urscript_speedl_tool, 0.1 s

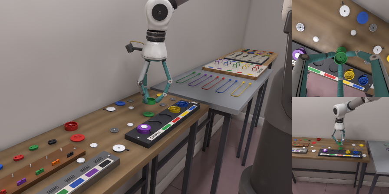R 31 308 796, -2 100 5, 61 -3 79, 34, tips 0 -22 199, 21 12 199, -21 12 199. Base. Camera 374, 2 35 93, 100 -6 0

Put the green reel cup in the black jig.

speedl(in_tool([-0.171, -0.068, 0.025, -0.06, -0.07, 1.20]), a=5)
rq_move(227)
set_thumb([0.000, 0.000, 0.000])
set_index([0.000, 0.000, 0.000])
set_middle([0.000, 0.000, 0.000])
set_base([0.000, 0.000, 0.00])
